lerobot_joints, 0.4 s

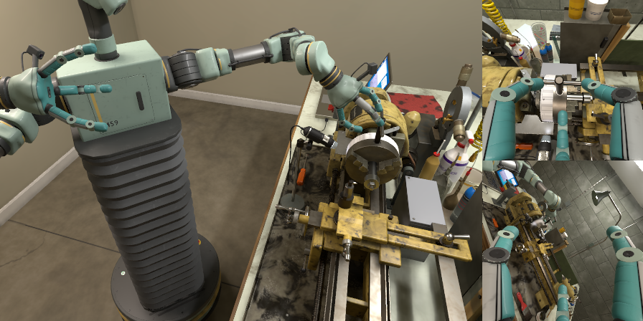R joints 71 42 -17 138 -102 68 -111, 347 -55 632, 25 97 -7, 88 -19 44, 142, tips 0 -82 147, 71 41 147, -71 41 147. L joints 125 81 -108 112 87 -108 -132, 490 589 448, 53 55 -64, 85 -35 40, 68, tips 0 42 147, 36 -21 146, -37 -21 146. Torso joints 472. Camera 997 -73 930, -69 35 -64, 46 89 -1
{"right_j1.pos": 71.3, "right_j2.pos": 42.3, "right_j3.pos": -17.5, "right_j4.pos": 138.0, "right_j5.pos": -102.1, "right_j6.pos": 68.3, "right_j7.pos": -110.9, "right_grip.pos": 100, "right_thumb_x.pos": 0.0, "right_thumb_y.pos": -81.8, "right_thumb_z.pos": 146.7, "right_index_x.pos": 70.7, "right_index_y.pos": 40.8, "right_index_z.pos": 146.7, "right_middle_x.pos": -70.7, "right_middle_y.pos": 40.8, "right_middle_z.pos": 146.7, "left_j1.pos": 124.5, "left_j2.pos": 81.2, "left_j3.pos": -108.0, "left_j4.pos": 112.2, "left_j5.pos": 86.9, "left_j6.pos": -107.8, "left_j7.pos": -132.1, "left_grip.pos": 48, "left_thumb_x.pos": 0.0, "left_thumb_y.pos": 41.9, "left_thumb_z.pos": 146.5, "left_index_x.pos": 36.1, "left_index_y.pos": -20.8, "left_index_z.pos": 146.4, "left_middle_x.pos": -37.0, "left_middle_y.pos": -21.2, "left_middle_z.pos": 146.4, "t1.pos": 471.5}

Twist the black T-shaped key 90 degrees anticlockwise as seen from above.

{"right_j1.pos": 71.3, "right_j2.pos": 42.3, "right_j3.pos": -17.5, "right_j4.pos": 138.0, "right_j5.pos": -102.1, "right_j6.pos": 68.3, "right_j7.pos": -110.8, "right_grip.pos": 100, "right_thumb_x.pos": 0.0, "right_thumb_y.pos": -81.8, "right_thumb_z.pos": 146.7, "right_index_x.pos": 70.7, "right_index_y.pos": 40.8, "right_index_z.pos": 146.8, "right_middle_x.pos": -70.7, "right_middle_y.pos": 40.8, "right_middle_z.pos": 146.8, "left_j1.pos": 127.9, "left_j2.pos": 78.8, "left_j3.pos": -105.3, "left_j4.pos": 97.2, "left_j5.pos": 99.7, "left_j6.pos": -102.5, "left_j7.pos": -133.3, "left_grip.pos": 48, "left_thumb_x.pos": 0.0, "left_thumb_y.pos": 41.8, "left_thumb_z.pos": 146.5, "left_index_x.pos": 36.2, "left_index_y.pos": -20.9, "left_index_z.pos": 146.3, "left_middle_x.pos": -37.1, "left_middle_y.pos": -21.0, "left_middle_z.pos": 146.5, "t1.pos": 471.2}
